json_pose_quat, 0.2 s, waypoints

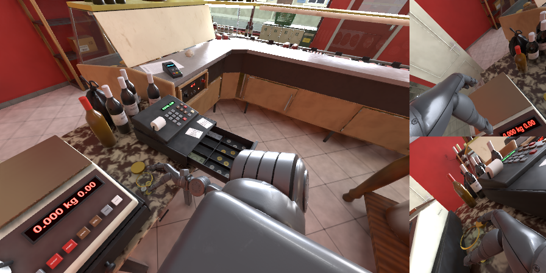R 401 -240 82, 66 70 -29, 73 -69 0, 90, tips 15 -4 125, 21 100 126, 4 102 125, -12 102 122, -28 101 104. L 551 -21 510, 0 0 -100, -100 0 0, 96, tips 15 12 123, 21 -106 124, 4 -106 125, -13 -107 122, -28 -104 102. Camera 58 -72 673, 34 -62 -71, -86 -52 4
{"right": {"position": [0.401, -0.240, 0.082], "rotation": [0.235, -0.737, -0.319, -0.548], "gripper": 0.090, "thumb": [0.015, -0.004, 0.125], "index": [0.021, 0.100, 0.126], "middle": [0.004, 0.102, 0.125], "ring": [-0.012, 0.102, 0.122], "little": [-0.028, 0.101, 0.104]}, "left": {"position": [0.551, -0.021, 0.510], "rotation": [0.001, 0.708, -0.707, 0.000], "gripper": 0.096, "thumb": [0.015, 0.012, 0.123], "index": [0.021, -0.106, 0.124], "middle": [0.004, -0.106, 0.125], "ring": [-0.013, -0.107, 0.122], "little": [-0.028, -0.104, 0.102]}}

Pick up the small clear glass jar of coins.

{"right": {"position": [0.415, -0.225, 0.062], "rotation": [0.235, -0.737, -0.319, -0.547], "thumb": [0.015, -0.002, 0.125], "index": [0.021, 0.101, 0.126], "middle": [0.004, 0.101, 0.125], "ring": [-0.012, 0.098, 0.122], "little": [-0.028, 0.098, 0.106]}}
